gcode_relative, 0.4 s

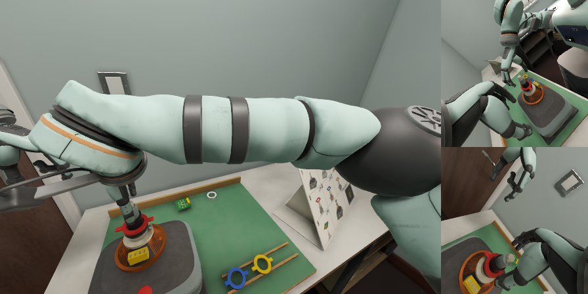R 470 165 1043, 1 0 -100, 87 49 1, 61, tips 13 2 105, 20 76 105, 6 76 106. L 480 313 1087, -17 -5 -98, -26 97 0, 33, tips 13 -8 104, 12 -71 105, 5 -37 62. Base. Head -2 7. Camera 248 -1 1264, 91 -4 -41, -4 -100 1

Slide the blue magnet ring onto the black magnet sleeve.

T1 G91 G1 X-0.2 Y-0.5 Z38.4 A0.0 B0.0 C0.0 S62.0
T2 G91 G1 X0.0 Y0.0 Z0.0 A0.0 B0.0 C0.0 S33.8
